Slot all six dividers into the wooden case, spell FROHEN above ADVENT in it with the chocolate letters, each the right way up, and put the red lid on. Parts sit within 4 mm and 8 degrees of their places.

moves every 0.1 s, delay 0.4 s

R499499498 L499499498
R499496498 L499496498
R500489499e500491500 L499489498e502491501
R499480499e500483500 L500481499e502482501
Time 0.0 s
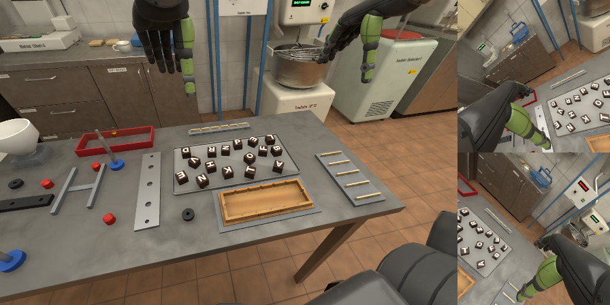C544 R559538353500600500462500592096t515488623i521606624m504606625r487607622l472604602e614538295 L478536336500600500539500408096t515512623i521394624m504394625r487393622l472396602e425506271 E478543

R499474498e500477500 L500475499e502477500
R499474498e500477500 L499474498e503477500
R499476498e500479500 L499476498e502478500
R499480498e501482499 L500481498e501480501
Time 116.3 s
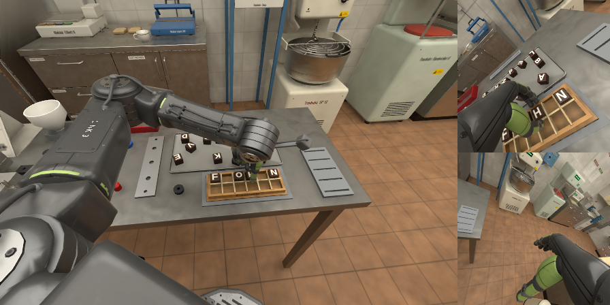C547 R632536266500600500544500590096t515488623i521606624m504606625r487607622l472604602e625537187 L515613336501599489508489401037t515480625i524428626m507429626r490458558l478459553e443555337 E527547

L499498500r500500502l501500502
L499496500
L499492500l500500501
L498486500500501500500
L496482503500504500500
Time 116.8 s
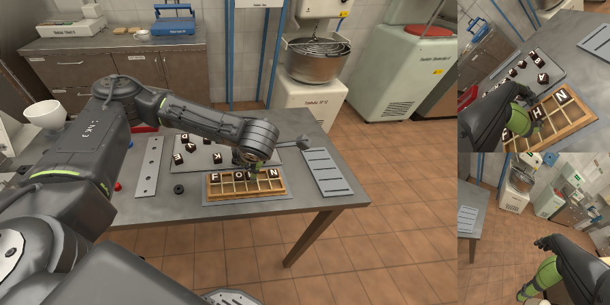C547 R632536266500600500544500590096t515488623i521606624m504606625r487607622l472604602e625537187 L515613336501599489508489401037t515479625i524428626m507427626r490460564l478461558e443555337 E527547

L494481508502508500500e486487498
L490483514503514500500e475488496
L485488520504521500500e465494492
L483494524505524499500e458500489
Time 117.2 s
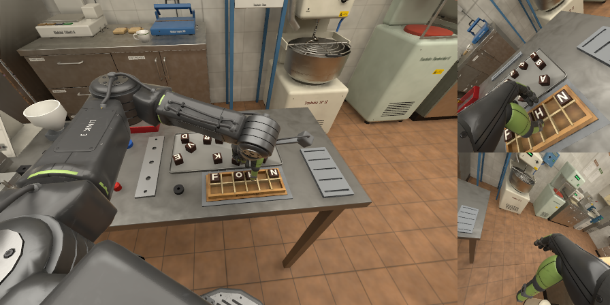C547 R632536266500600500544500590096t515488623i521606624m504606625r487607622l472604602e625537187 L515610336501599489507489401037t515479625i524428626m507427626r490460566l479461560e443554337 E527547

L483500524505523498500e461505487
L486504520504520498500e466505487
L490510513503514499500
L494510507502508499500
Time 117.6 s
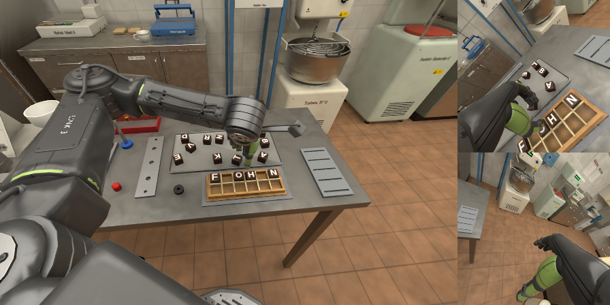C547 R632536267500600500544500590096t515488623i521606624m504606625r487607622l472604602e624537187 L511603343499600493486493401037t515479625i524428626m507427626r490460566l479461560e433549335 E527547

L497505503
L498504500500501500500
hold
hold
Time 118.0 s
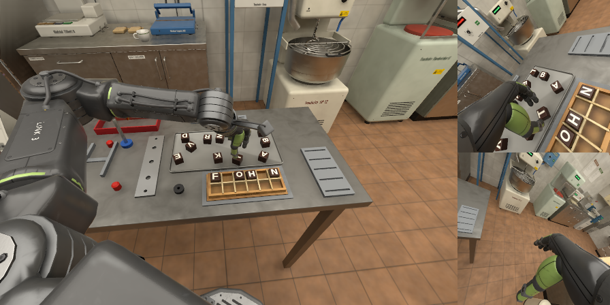C547 R632535266500600500544501590096t515488623i521606624m504606625r487607622l472604602e625536187 L506605351500600499458499409037t515479625i524428626m507427626r490460566l479461560e419551330 E527547

hold
hold
hold
hold
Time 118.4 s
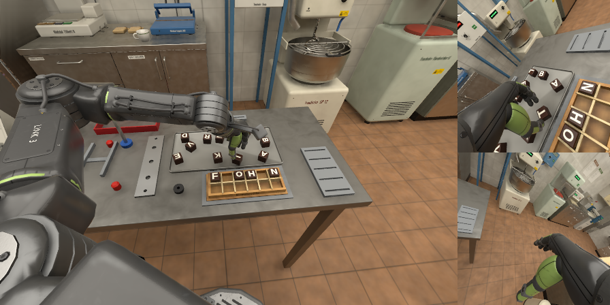C547 R632535267500600500544500590096t515488623i521606624m504606625r487607622l472604602e625536188 L505607352500600500455500410037t515479625i524428626m507427626r490460566l479461560e417552329 E527547

L500502500500499500500
L500506500500498500500
L500510500
L500512499500499500500
L499511499
L499508500
L499504500
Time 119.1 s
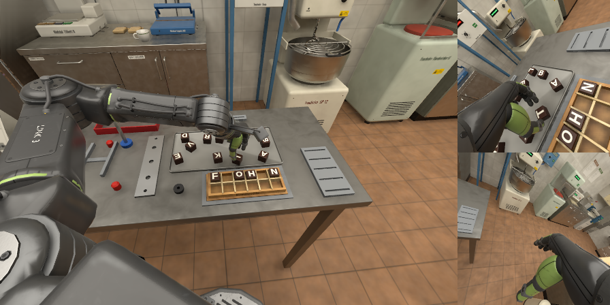C547 R632535267500600500544500590096t515488623i521606624m504606625r487607622l472604602e625536188 L506609353500600500457500410037t515479625i524428626m507427626r490460566l479461560e418552330 E527547

L499502499t500494500i500506500m500506500
hold
Lt500495500i500507500m500506500
Lt500495500i500507500m500506500
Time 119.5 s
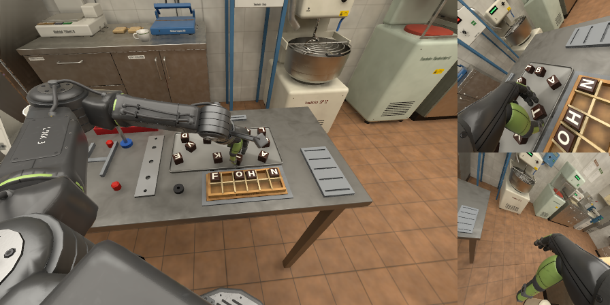C547 R632535267500600500544500590096t515488623i521606624m504606625r487607622l472604602e625536187 L506613352500600499458499409037t515479625i524428626m507427626r490460566l479461560e419555330 E527547

Lt499500500i500502500m500506500
Lt500495499i499503499m500502499
Lt501490497i499504498m499502497r500499498l500500498
Lm500502498r500500497l501500497
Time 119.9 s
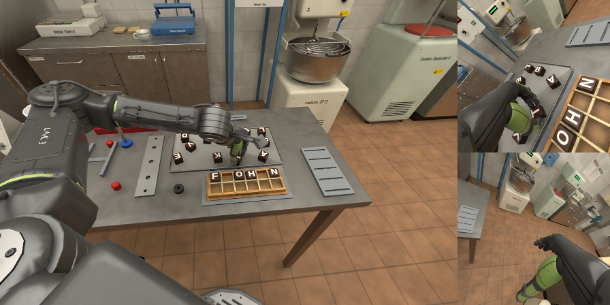C547 R632535267500600500544500590096t515488623i521606624m504606625r487607622l472604602e625536187 L506614352500600500458500409026t515475625i524434626m507433626r490460566l479461560e419555330 E527547

Lt501490498i499505499m500505499
L499497500i499506499r499500497l501499497
L499494500r499500497
L499487500
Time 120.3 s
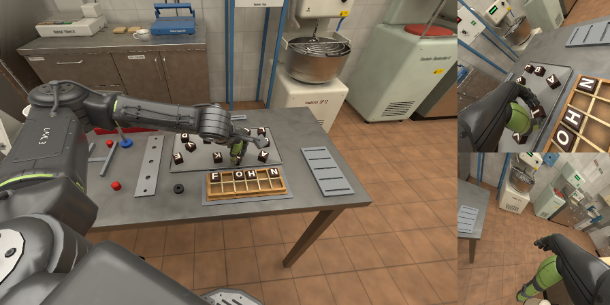C547 R632535267500600500544500590096t515488623i521606624m504606625r487607622l472604602e625536187 L506614352500600500458500409024t515474624i524435626m506434625r490459564l478461559e419555330 E527547

L500480498500501500500r500499497l500500498
L503477495500505499500
L508477492499510499500
L515480487497517500500r500499499l500499499e505488502
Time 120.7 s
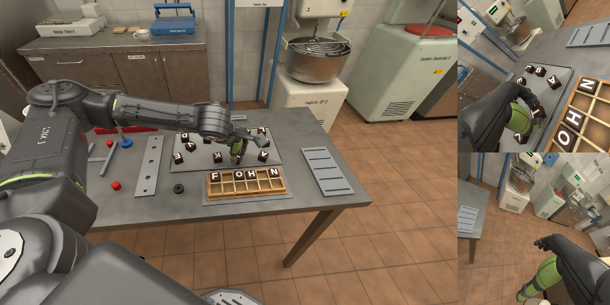C547 R632535266500600500544500590096t515488623i521606624m504606625r487607622l472604602e625536187 L506612353500600500458499409024t515474625i524436626m507435626r490460561l479460555e419555330 E527547

L522482482495523499500
L526486478494528499500
L528493475494532500500
L531495474494533501500
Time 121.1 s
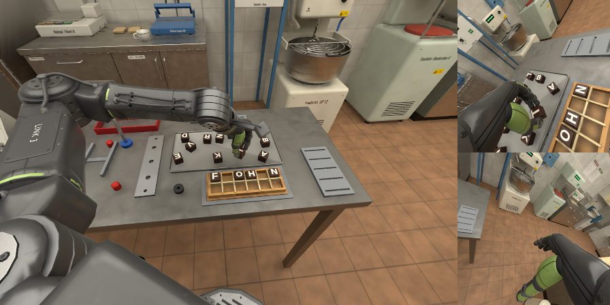C547 R632535266500600500544500590096t515488623i521606624m504606625r487607622l472604602e625536188 L509603350500600498448499415024t515474625i524436626m507435626r490459558l479460553e418552330 E527547

L530500474494532502500
L527505477495529501500
L522510481496524501500
L515513486497517501500e521506504
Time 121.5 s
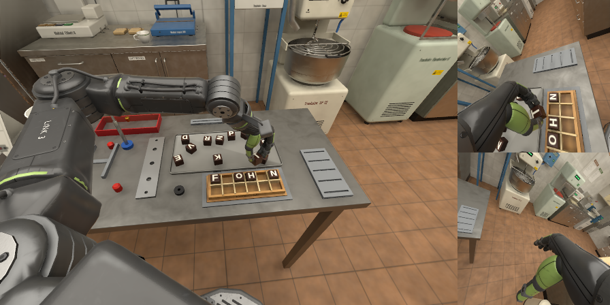C547 R632537267500600500544500590096t515488623i521606624m504606625r487607622l472604602e625537187 L521600340498599490417492445024t515474625i524436626m507435626r490458558l478459553e423550332 E527547

L509514491498511501500
L503510496500506500500
L500504498
L498502500500500500500
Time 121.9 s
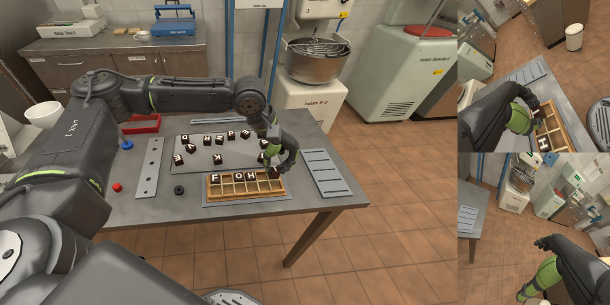C547 R632537266500600500544500590096t515488623i521606624m504606625r487607622l472604602e624537187 L532603331489598485402487483024t515474625i524436626m507435626r490458558l478459553e436553336 E527547

hold
hold
hold
hold
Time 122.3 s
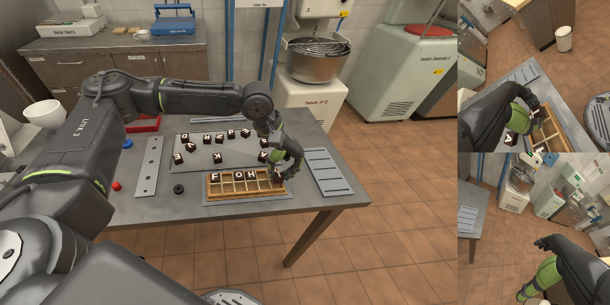C547 R632535266500600500544500590096t515488623i521606624m504606625r487607622l472604602e625536187 L534606329488598485401486491024t515474625i524436626m507435626r490458558l478459553e440553337 E527547

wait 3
L500503499500499500500
L500506498500498500500
L499506498
L499504499
L500504502
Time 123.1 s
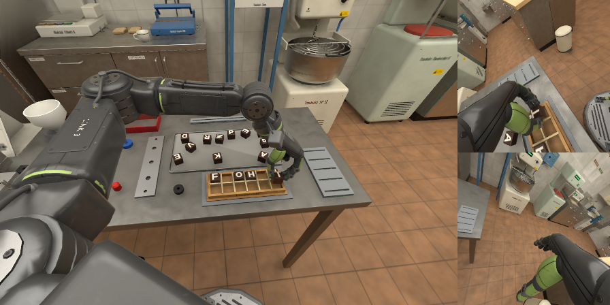C547 R632535266500600500544500590096t515488623i521606624m504606625r487607622l472604602e625536187 L534606329488598485401486490024t515474625i524436626m507435626r490458558l478459553e440553337 E527547

L502504503501500500500
L500503501504500497500
L497503498507500493500
L495505495510500491500
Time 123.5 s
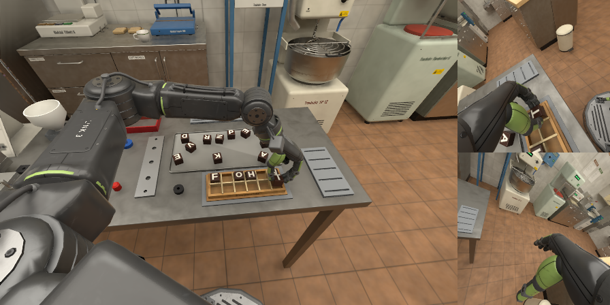C547 R632535266500600500544500590096t515488623i521606624m504606625r487607622l472604602e625536187 L534609329488598484402486489024t515474625i524436626m507435626r490458558l478459553e441555337 E527547

L494506494510500492500
L496503495506500495500
hold
hold
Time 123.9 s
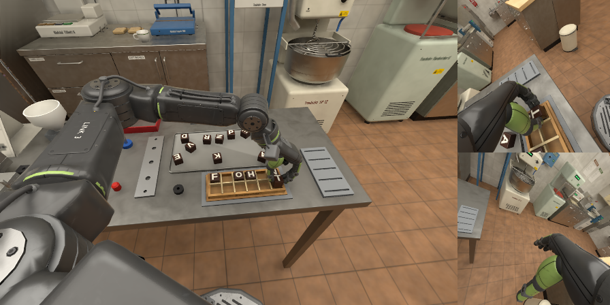C547 R632535266500600500544500590096t515488623i521606624m504606625r487607622l472604602e624536187 L534611329494599492401493488024t515474625i524436626m507435626r490458558l478459553e439556336 E527547

hold
Lt500493498i500503499m499503498
Lt500498500i500501500m500501500
Lt500501500i500499500m500499500
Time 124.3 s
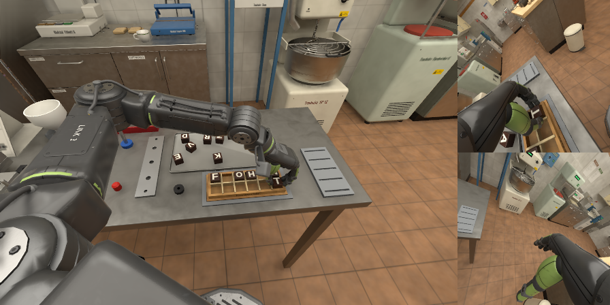C547 R632535266500600500544500590096t515488623i521606624m504606625r487607622l472604602e625536187 L534613328500600500401500488024t515474625i524436626m507435626r490458558l478459553e435558336 E527547

Lt500503500i500497500m500497500
Lt500505500i500495500m500495500
Lt500506500i500492500m500493500r500500502l500501502
Lt500502500i500495500l500501504
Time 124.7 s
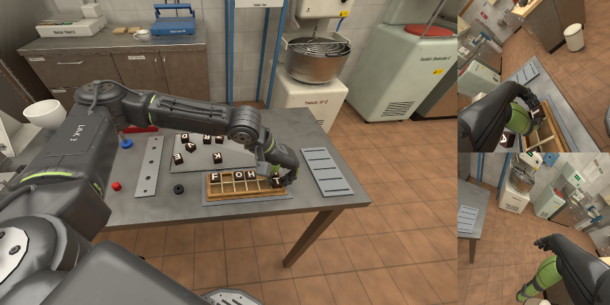C547 R632535266500600500544500590096t515488623i521606624m504606625r487607622l472604602e625536187 L534613328500600499401500488025t515475625i524435626m506434626r490458558l478459553e435558336 E527547

Lm500498499r500501506
Ll500500503
Lt500499500r500501504
Li500500499r500500502l501500502
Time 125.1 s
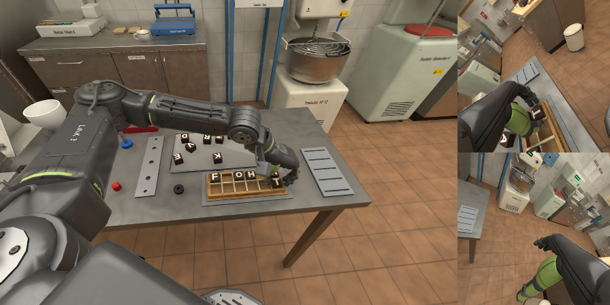C547 R632535266500600500544500590096t515488623i521606624m504606625r487607622l472604602e625536187 L534613328500600499401500488037t515480625i524428626m506428626r490458559l478460554e435558336 E527547

Lr500500502
hold
L499497500l500501501
L498494500
L498488500
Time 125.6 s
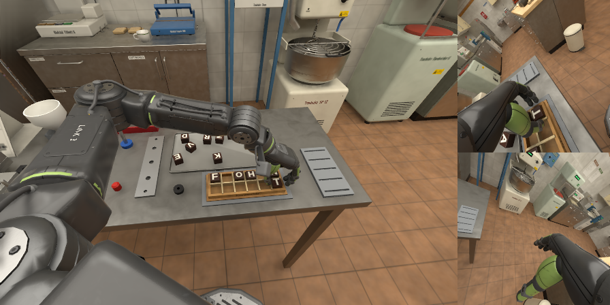C547 R632535266500600500544500590096t515488623i521606624m504606625r487607622l472604602e625536187 L534613328500600499401500488037t515479625i524428625m506427625r490459565l478460558e435558336 E527547

L496483500501501500500
L487480503501505500500
Re500500500 L477480507500510500500e478489494
L465483511500515500500
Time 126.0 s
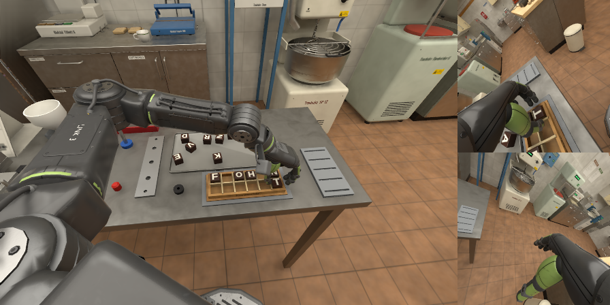C547 R632535266500600500544500590096t515488623i521606624m504606625r487607622l472604602e625536187 L534611328500600499401500488037t515479625i524427625m506427625r490459566l478461560e435557336 E527547

L455486514500520500500
L448488517500523500500
L445491518500525500500
L444495518500526500500
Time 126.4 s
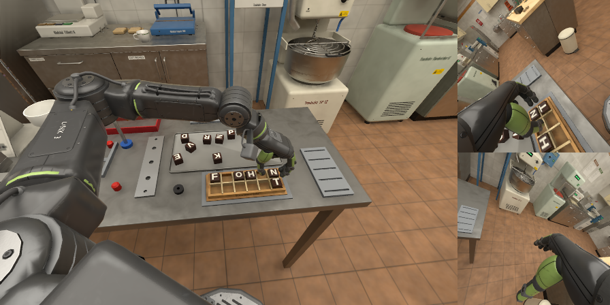C547 R632535266500600500544500590096t515488623i521606624m504606625r487607622l472604602e624536187 L527603331500600500400500498037t515479625i524427625m506427625r490459566l478461560e429553334 E527547

L444497518500526501500e478501487
L444499518500526501500e483499489
L444501518500525501500
L443505517500525501500
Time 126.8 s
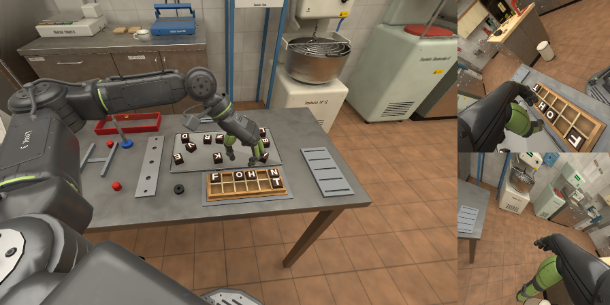C547 R632535266500600500544500590096t515488623i521606624m504606625r487607622l472604602e625536187 L505599338500600501405500533037t515479625i524427625m506427625r490459566l478461560e414554327 E527547

L444507517500525501500
L450509516500523501500
L459512513500519502500
L470514509500514502500
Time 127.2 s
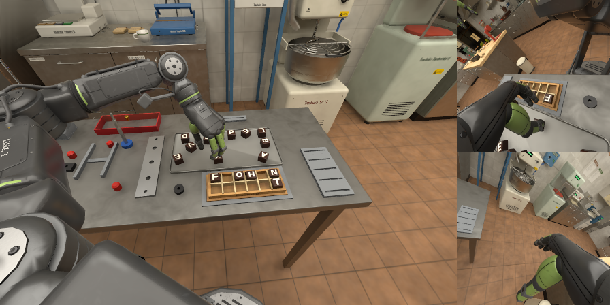C547 R632535267500600500544500590096t515488623i521606624m504606625r487607622l472604602e625536187 L481599346501600501424500565037t515479625i524427625m506427625r490459566l478461560e405555322 E527547

L480514506500509502500
L490510503500505501500
L496506500
L499502499
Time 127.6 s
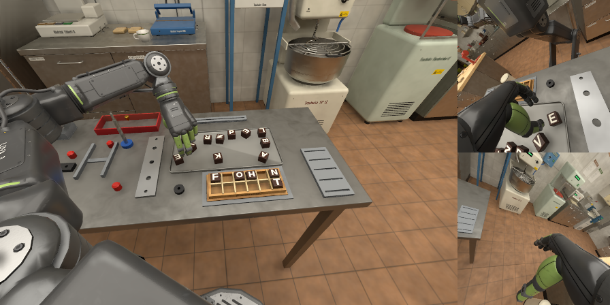C547 R632535267500600500544500590096t515488623i521606624m504606625r487607622l472604602e625536187 L461603352501600500448500585037t515479625i524427625m506427625r490459566l478461560e403557320 E527547

hold
hold
hold
hold
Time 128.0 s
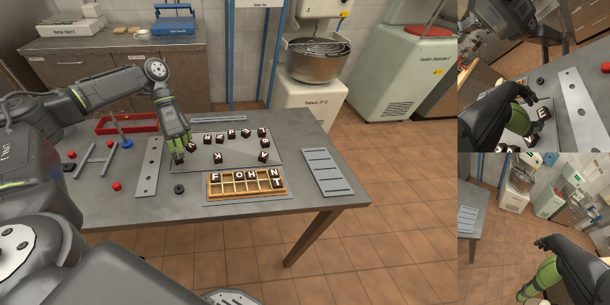C547 R632535267500600500544500590096t515488623i521606624m504606625r487607622l472604602e625536187 L457607353501600500454500589037t515479625i524427625m506427625r490459566l478461560e403558320 E527547

hold
L499502499500501500500
L499506498e499498499
L500510498500501500500
L500511499
L499511499
L499508499
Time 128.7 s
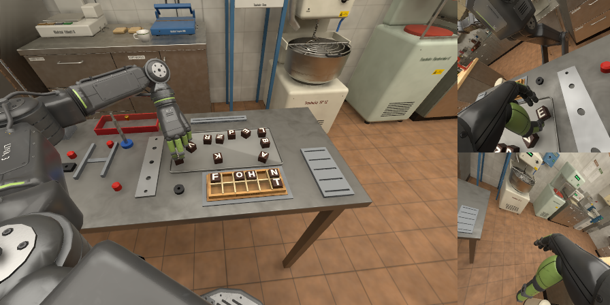C547 R632535267500600500544500590096t515488623i521606624m504606625r487607622l472604602e625536187 L457608353500600500454500589037t515479625i524427625m506427625r490459566l478461560e403558320 E527547

L500505499
L500502499t500494499i500504500m500505500
hold
Lt500495500i500504500m500505500
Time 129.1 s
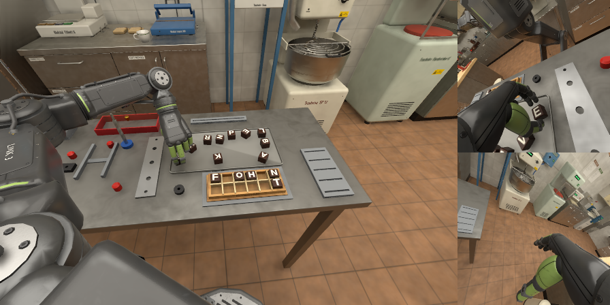C547 R632536267500600500544500590096t515488623i521606624m504606625r487607622l472604602e625537187 L457614353500600500455500589037t515479625i524427625m506427625r490459566l478461560e404559320 E527547

L499499499t500497500i500504500m500505500
Lt500497500i500504500m500505500
Lt500501500i500504500m500499500
Lt500497499i499500500m500501499
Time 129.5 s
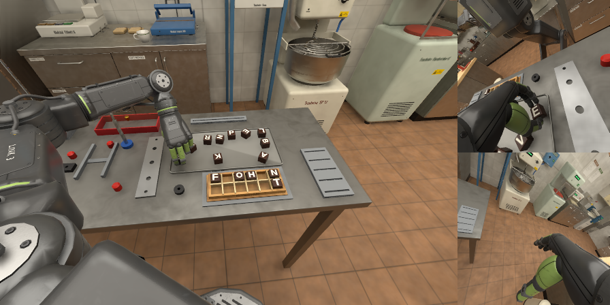C547 R632536267500600500544500590096t515488623i521606624m504606625r487607622l472604602e625537187 L458615353500600500455500589028t515474624i524431625m506432625r490459566l478461560e404559320 E527547

Lt500492498i499501499m500503498r500500498l501500498
Lm500504499r500500497
L499497499i500502499r500500497l501500497
L499493499i500503500r500500497
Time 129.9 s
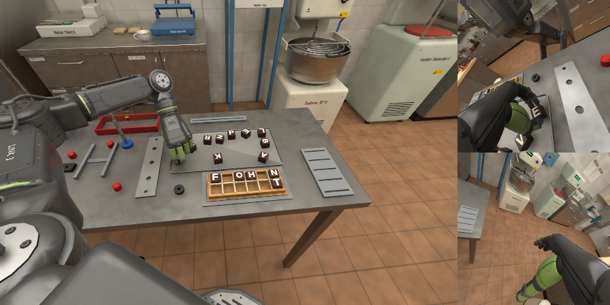C547 R632536267500600500544500590096t515488623i521606624m504606625r487607622l472604602e625537187 L457615353500600500455500589026t515475625i524434625m507433626r490459566l478461560e404559320 E527547

L500487499r500500497l500500497
L501483499r500500497
L504481498500495501500
L509482497500488501500r500499497l500499498
